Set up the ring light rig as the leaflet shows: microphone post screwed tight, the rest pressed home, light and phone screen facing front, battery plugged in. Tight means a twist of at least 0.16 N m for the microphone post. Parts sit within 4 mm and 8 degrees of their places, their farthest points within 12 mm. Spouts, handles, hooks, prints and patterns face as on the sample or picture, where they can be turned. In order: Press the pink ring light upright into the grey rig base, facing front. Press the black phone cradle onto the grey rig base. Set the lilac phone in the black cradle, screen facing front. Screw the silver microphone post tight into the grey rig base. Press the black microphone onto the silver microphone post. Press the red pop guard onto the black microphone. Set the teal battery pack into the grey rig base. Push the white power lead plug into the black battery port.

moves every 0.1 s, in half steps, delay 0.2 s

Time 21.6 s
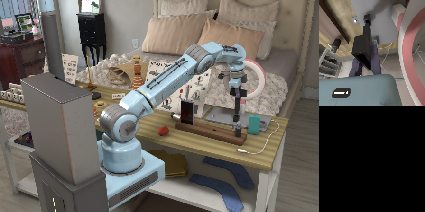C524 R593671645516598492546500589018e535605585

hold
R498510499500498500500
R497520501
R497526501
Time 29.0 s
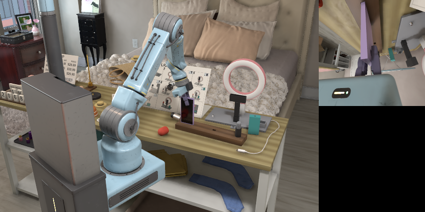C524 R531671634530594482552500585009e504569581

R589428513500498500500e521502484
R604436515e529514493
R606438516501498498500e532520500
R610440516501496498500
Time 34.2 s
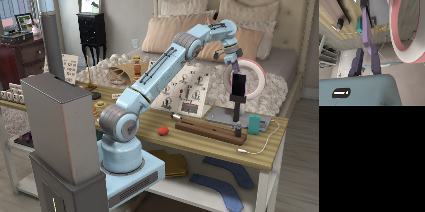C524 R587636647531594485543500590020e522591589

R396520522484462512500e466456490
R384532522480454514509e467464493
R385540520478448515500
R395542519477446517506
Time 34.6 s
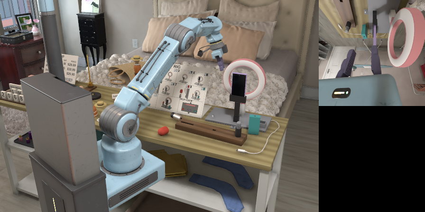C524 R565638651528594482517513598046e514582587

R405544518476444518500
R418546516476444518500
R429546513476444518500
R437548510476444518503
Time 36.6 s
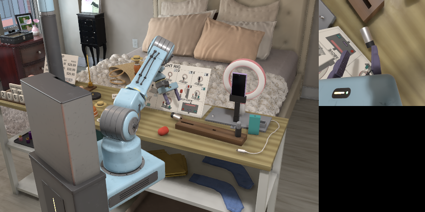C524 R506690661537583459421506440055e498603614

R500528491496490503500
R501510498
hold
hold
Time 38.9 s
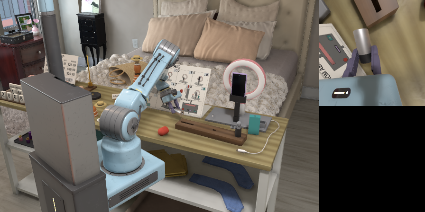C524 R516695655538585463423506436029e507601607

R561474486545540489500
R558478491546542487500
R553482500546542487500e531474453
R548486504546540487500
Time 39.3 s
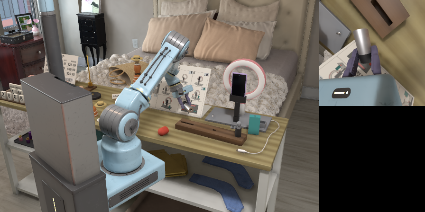C524 R529688651537591481411529466029e516591595

R547490506548540488500
R543490508548540488500
R541492512548542488500
R541496514546542487500
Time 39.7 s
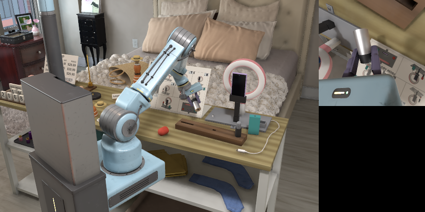C524 R540685652543590501410542506029e520587587

R541496516546542487500
R539496517548542488500e508506498
R540496515548542488500
R538496514548542488500
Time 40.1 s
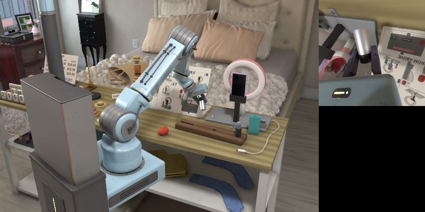C524 R549684655554583517422541548029e521586586

R538496514548542488500
R538498514546542487500
R539500513548542488500
R536508513545538489500
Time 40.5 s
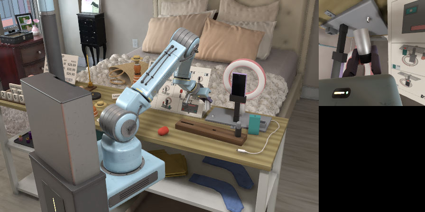C524 R557683658567569526445524580029e522590588

R527522509533528491500
R514534503519516495500
R506524501508508498500
hold
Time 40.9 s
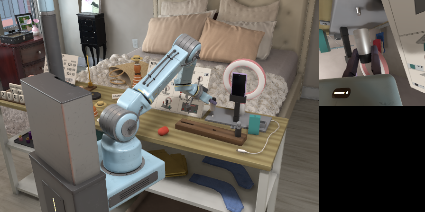C524 R564687661578557526467502594029e524598592

hold
hold
hold
hold
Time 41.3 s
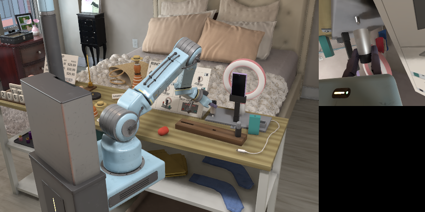C524 R564689661579556525469500595029e525599593

hold
R498510499
R499522497499500502500
R499528497
R501524498
R500516500
hold
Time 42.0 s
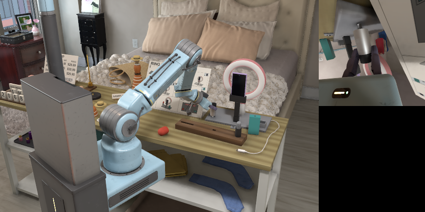C524 R564693660579556525469500595029e526603594

R500504500
hold
R500504500500502500500
R501504498500510500500
R503504499500518500500
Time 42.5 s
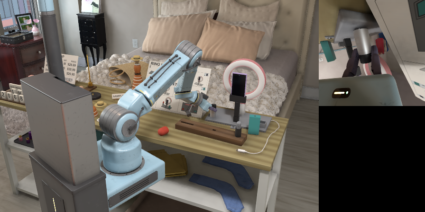C524 R564694660579556525470500595029e525603594

R504504497500522500500
R503504499500518500510
R498502503498490503508
R494498506498460508500
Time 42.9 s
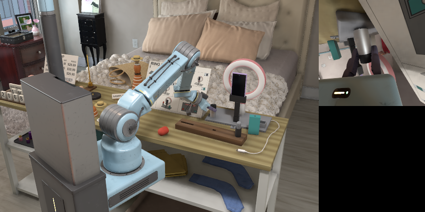C524 R564694660582556514483500599031e523605598

R493492501498444508500e541472440
R489494499498448508463
R497498496499490506500
R506498497499534502500
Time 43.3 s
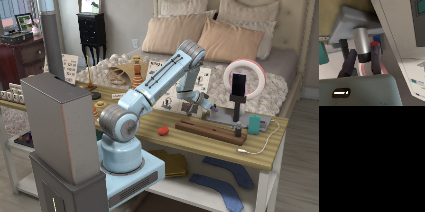C524 R563694661570561538452500587031e530600588

R509498500500554500500
R508498498500554500500
R504498497500534500500
R501498498500514500500
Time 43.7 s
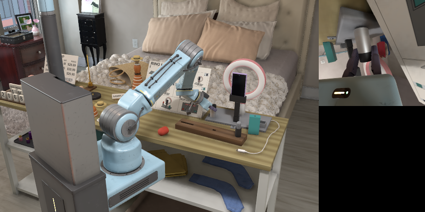C524 R564694660577562515481500598029e525603595

hold
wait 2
R500498500
R497502501500484500510
R487512502501456498503
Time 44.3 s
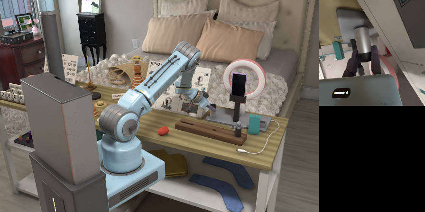C524 R565694660578562511486500599029e524604596

R490516501500452500500
R509508500
R521502503500494500500
R524500507
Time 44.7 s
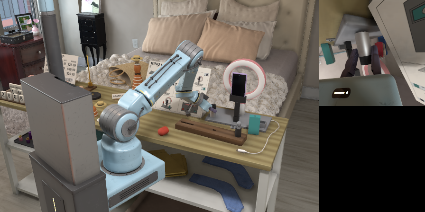C524 R564696660573561530462500593032e528602591

R526500510
R527500513
R518500513
hold
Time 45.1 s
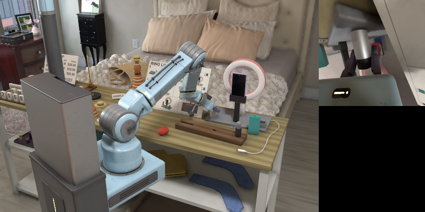C524 R569696663573561531461500592032e529604591

hold
hold
hold
R488500500
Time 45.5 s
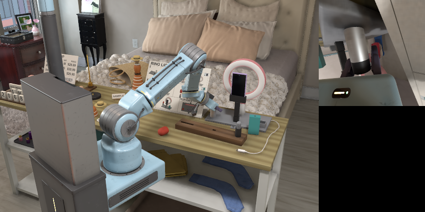C524 R570696664573561530461500592032e529605591

R477500501
R471500498
R471500495
R472500489
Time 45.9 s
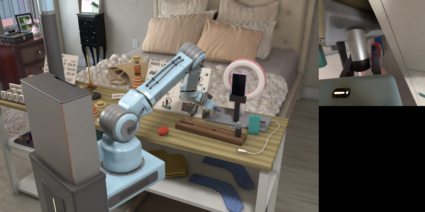C524 R567696663573561530461500592034e528604592

R478500485
R498500492
R517500498
R528500504
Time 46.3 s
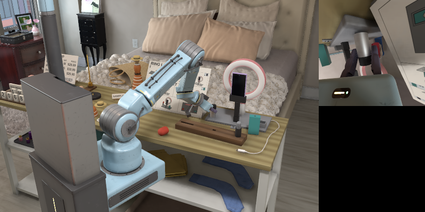C524 R563696661573561531461500592032e527602592

R526500508
R525500512
R520500514
R500500512
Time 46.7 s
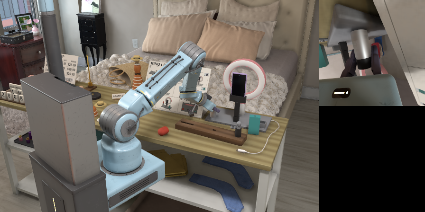C524 R568696662573561531461500592032e529604591

R481500505
R471500498
R471500495
R472500489
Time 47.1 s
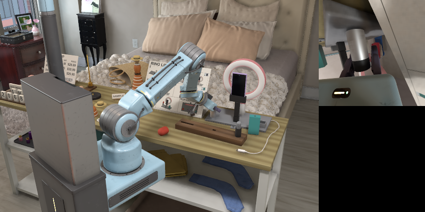C524 R567696663573561530462500592034e528604592

R478500485
R496500491
R517500498
R527500506
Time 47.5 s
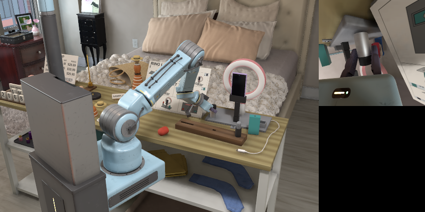C524 R563696661573561531461500592032e527602592

R526500508
R525500512
R520500514
R500500512
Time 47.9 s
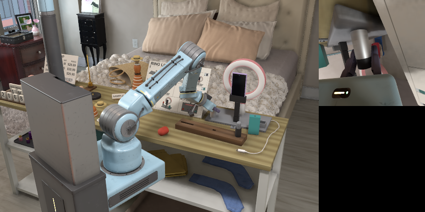C524 R568696662573561530461500592032e529604591

R478500506
R471500498
R471498495
R474498490
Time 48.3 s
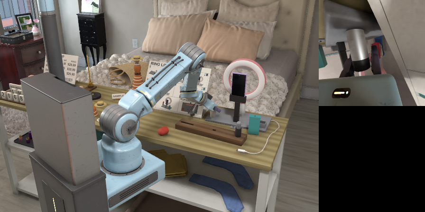C524 R567696663573561530462500592034e528604592

R478498485
R496498491
R515500497
R526502503
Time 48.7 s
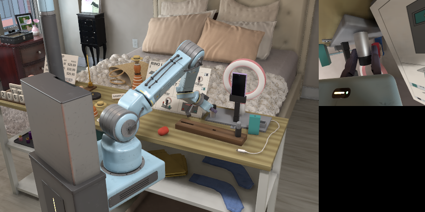C524 R563696661573561531461500592032e527602592

R526500508
R525500512
R520500514
R500500512
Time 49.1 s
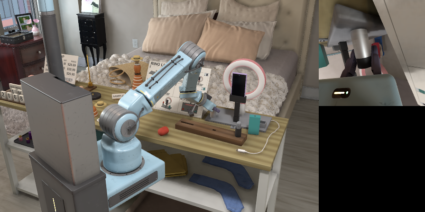C524 R568696662573561530461500592032e529604591

R481500505
R473500499
R471500495
R472500489e498492495
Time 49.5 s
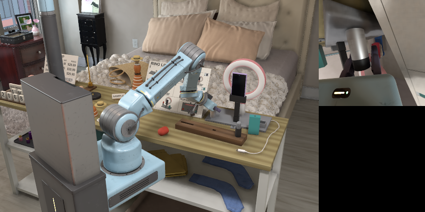C524 R567696663573561530462500592034e528604592

R478500485
R496500491
R516500500
R528500504
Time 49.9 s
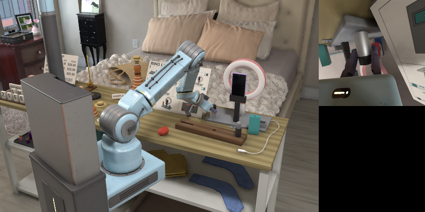C524 R563696661573561531461500592032e528602591

R526500508
R524500511
R522500515
R513500510
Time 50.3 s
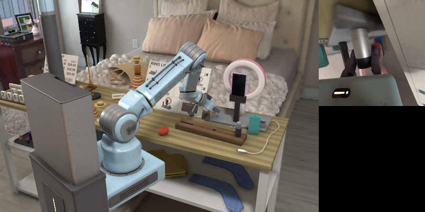C524 R568696662573561530461500592032e529604591

hold
hold
R487500502
R476500502
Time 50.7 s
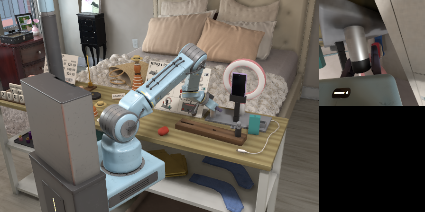C524 R570696664573561530461500592032e530605591

R471500498
R471500495
R472500489
R478498485
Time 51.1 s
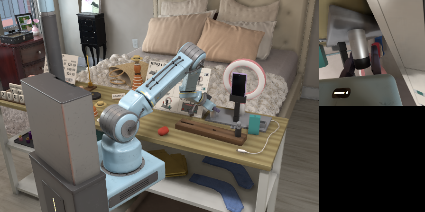C524 R566696662573561530462500592034e528604592

R498498492
R517500498
R525502505
R526500508
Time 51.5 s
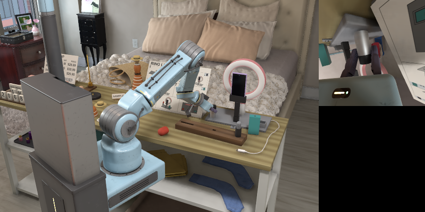C524 R565696661573561531461500592032e528603591

R525500512
R522500515
R513500510
hold
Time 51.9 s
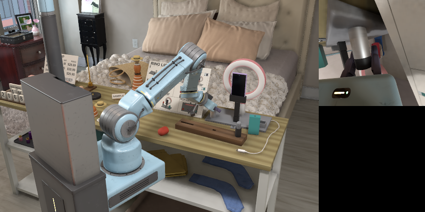C524 R570696663573561530461500592032e529605591

hold
hold
R469496490500490500505
R445492480500480500500
R459488484500476500500
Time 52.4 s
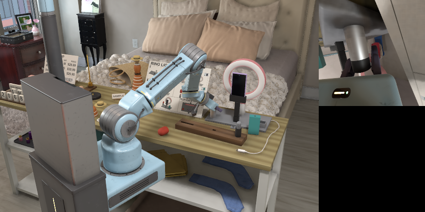C524 R570696663573561531461500592032e529604590

R489490496500482500463
R507494499500512500500
R510498499500542500500
R507500499500556500500
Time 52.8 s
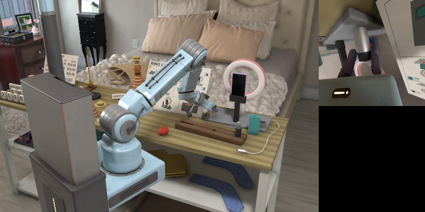C524 R563694660568561540450500586034e529600588

R504500500500550500508
R498500503500510500500
R493500508502466501500
R495498502502446501500
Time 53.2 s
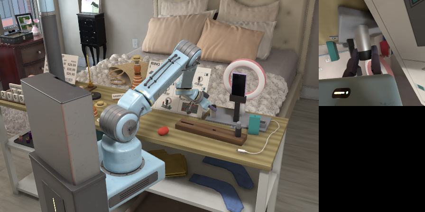C524 R564694661578561515481500598032e524603595

R492500498500450500463
R497500496500488500500
R506502497500532500500
R509502500500554500500
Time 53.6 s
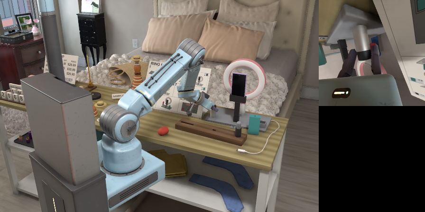C524 R563693660569561539451500587033e528599588

R507502499500554500500
R504502500500536500500
hold
R500502500
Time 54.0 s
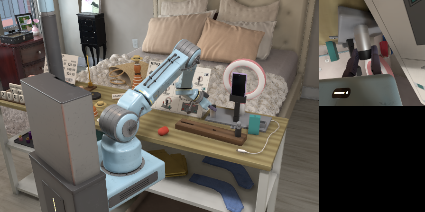C524 R565693660578561513484500599029e523603597

hold
R500502500500500500510
R499502502500500500509
R501502503
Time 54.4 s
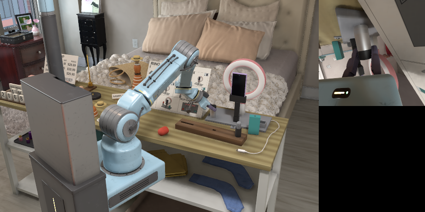C524 R565693660578561511486500599029e523603597

hold
hold
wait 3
R491508500500472500494e519492479
R487516499500448500500
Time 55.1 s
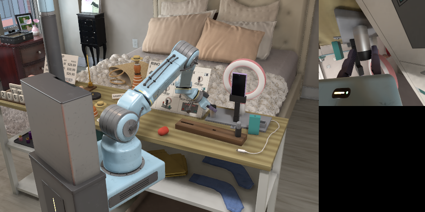C524 R565694661578561511486500599038e523604597

R499512497500460500500
R515506502
R525502505
R526500508
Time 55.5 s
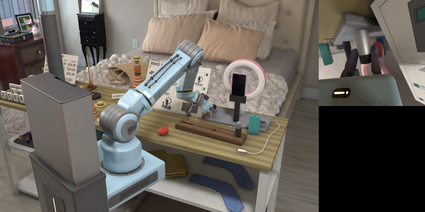C524 R564696661573561530461500592032e528602592

R525500512
R520500514
R501500510
R481500505
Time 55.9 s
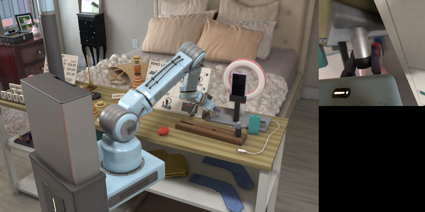C524 R569696663573561531461500592032e529604592

R471500498
R471500495
R472498489
R477498485
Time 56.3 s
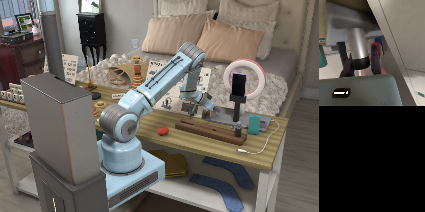C524 R566696663573561530461500592034e528603592

R494498490
R515500497
R528502504
R526502508
